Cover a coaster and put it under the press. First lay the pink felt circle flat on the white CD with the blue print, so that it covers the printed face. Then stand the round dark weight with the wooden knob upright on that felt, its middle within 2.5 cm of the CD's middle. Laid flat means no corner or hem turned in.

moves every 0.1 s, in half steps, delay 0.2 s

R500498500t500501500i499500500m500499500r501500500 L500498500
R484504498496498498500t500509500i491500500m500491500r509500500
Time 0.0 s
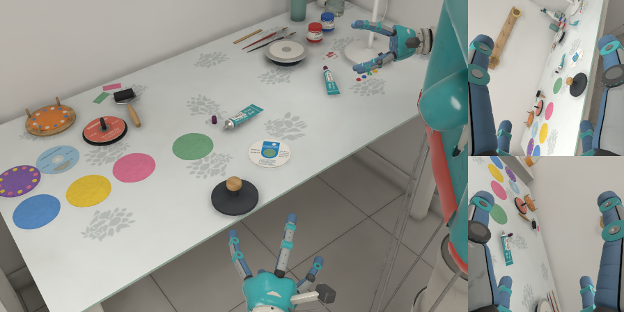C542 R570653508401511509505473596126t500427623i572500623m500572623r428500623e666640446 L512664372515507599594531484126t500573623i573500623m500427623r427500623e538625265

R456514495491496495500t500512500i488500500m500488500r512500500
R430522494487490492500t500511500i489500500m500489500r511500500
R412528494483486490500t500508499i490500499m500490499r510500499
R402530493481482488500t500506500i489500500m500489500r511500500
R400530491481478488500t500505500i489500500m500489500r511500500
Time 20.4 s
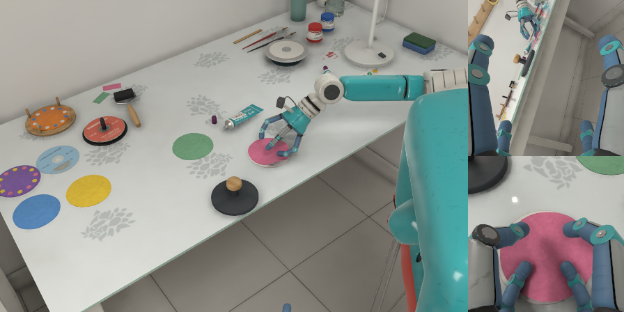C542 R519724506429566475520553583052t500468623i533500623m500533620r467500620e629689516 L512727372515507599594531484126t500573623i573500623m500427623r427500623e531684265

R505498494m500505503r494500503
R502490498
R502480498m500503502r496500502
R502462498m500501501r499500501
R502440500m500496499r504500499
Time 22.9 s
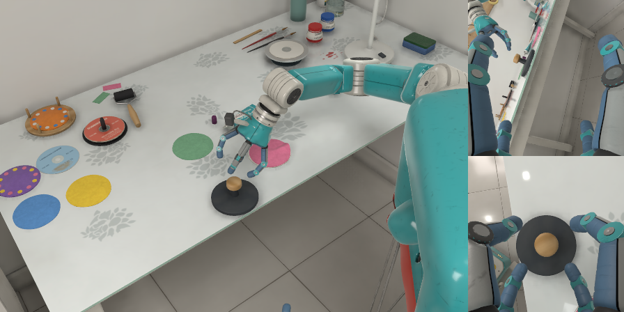C542 R495703463448582476523540589069t500459623i541500623m500541624r459500623e576681519 L512727372515507599594531484126t500573623i573500623m500427623r427500623e531684265

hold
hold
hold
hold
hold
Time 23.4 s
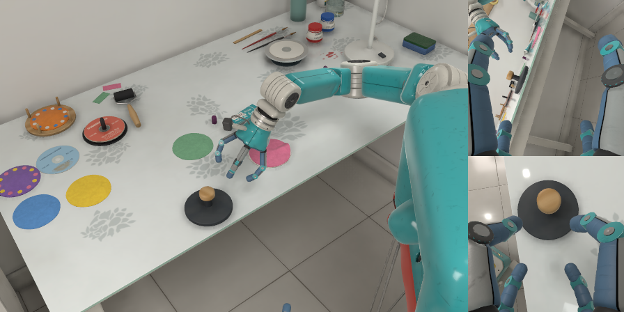C542 R494704463449583477523539589069t500459623i541500623m500541624r459500623e575681518 L512727372515507599594531484126t500573623i573500623m500427623r427500623e531684265

R487480494500498502500
R469466487498496502500
R448470476498494502500
R433484468500492502500
R427496468500492502500
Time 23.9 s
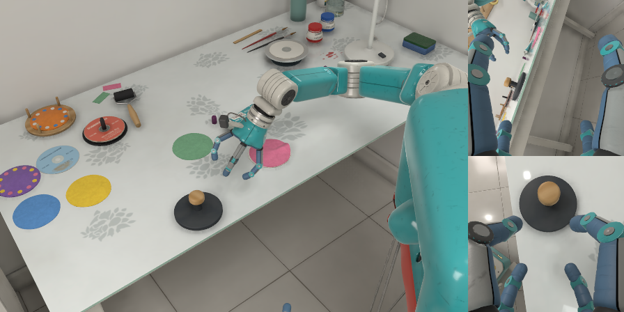C542 R491701461449582475521540589069t500459623i541500623m500541624r459500623e572680517 L512727372515507599594531483126t500573623i573500623m500427623r427500623e531684265

R431506468500494502500
R450518476500494502500
R470522485
R487516494
hold
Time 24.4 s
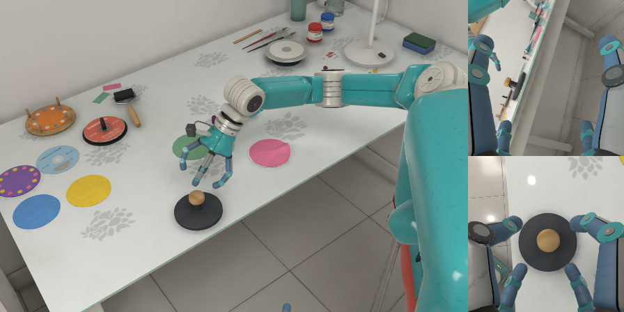C542 R474701453450582471515541590069t500459623i541500623m500541624r459500623e557681507 L512727372515507599594531484126t500573623i573500623m500427623r427500623e531684265

hold
hold
R504530504498498500500t500509500i492500500m500491500r508500500
R505562507498498498500t500512500i488500500m500488500r512500500
R506568505t500513500i488500500m500487500r512500500e520524498 L502498500
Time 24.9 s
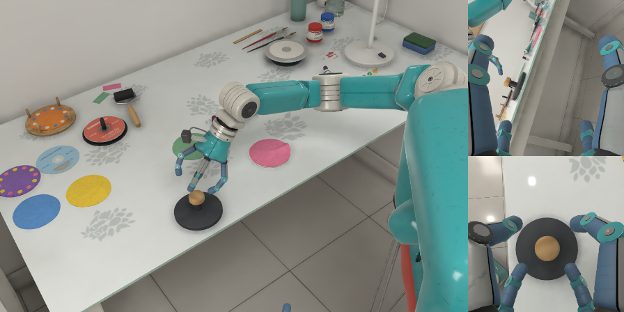C542 R472704453450581471514541590069t500459623i541500623m500541624r459500623e556682506 L512727372515507599594531484126t500573623i573500623m500427623r427500623e531684265

R502550500t500513500i488500500m500487500r513500500
R502532500t500512500i488500500m500487500r513500500
R502520500t500506499i489500500m500493499r506500499
Rt500501499i500500499m500494499r506500500
Rt500509496i490500496m500491496r508500497
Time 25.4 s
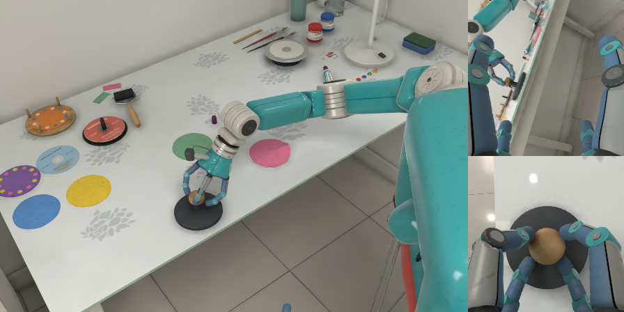C542 R472718453451582470514541590036t500475624i527500624m500525624r475500624e560687505 L512727372515507599594531484126t500573623i573500623m500427623r427500623e531684265

Rt500520491i476500488m500478488r522500489
Rt500529484i464500478m500468478r532500478
Ri464500477m500469478
Rt500521488i472500484m500476485r520500487
Rt500523487i469500482m500473483r523500485
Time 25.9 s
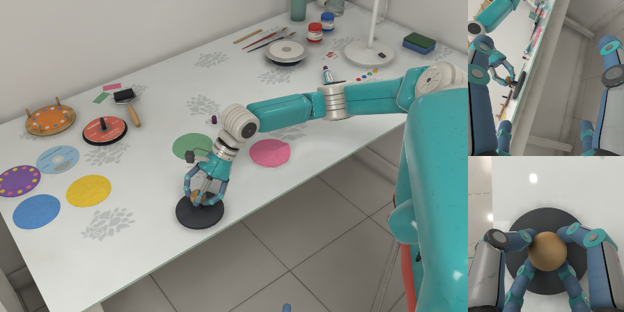C542 R472719453451582470514541590025t500478623i524500623m500517621r485500621e560688505 L512728372515507599594531484126t500573623i573500623m500427623r427500623e531684265

Rt500525485i466500479m500471480r525500482
Rt500528483i463500475m500467476r529500478
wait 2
Rm500468476
hold
R502494500
R502486500
R502472500
R502452500
R500436498
R504446500
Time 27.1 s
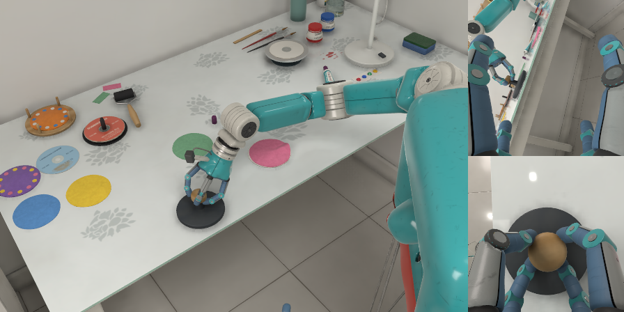C542 R473719454452582471514541590025t500479623i524500623m500517621r485500621e560687505 L512728372515507599594531483126t500573623i573500623m500427623r427500623e531684265

R504470500t500527484i464500476m501468476r528500479
hold
hold
hold
hold
